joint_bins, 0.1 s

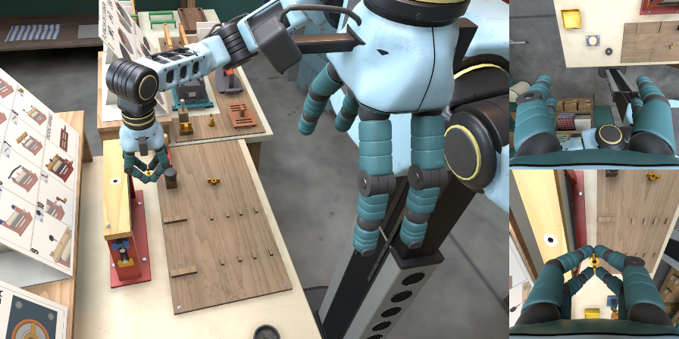R joints 40 28 -50 97 48 -103 -135, 465 -140 1035, -1 -1 -100, -100 -4 1, 0, tips 19 -8 130, 19 7 131, -19 9 131, -19 -7 131. L joints 169 72 -120 124 -44 116 -34, 272 281 1418, 0 0 -100, 0 -100 0, 112, tips 19 66 131, 19 -66 131, -19 -66 131, -19 66 131. Torso joints 900. Base. Camera 418 487 1636, -21 -69 -69, -97 22 7

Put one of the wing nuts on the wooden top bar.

143 115 119 107 133 132 109 0 128 128 128 128 128 128 128 128 128 128 128 128 128 128 128 127 128 128 128 255 128 128 128 128 128 128 128 128 128 128 128 128 127 128 128 128
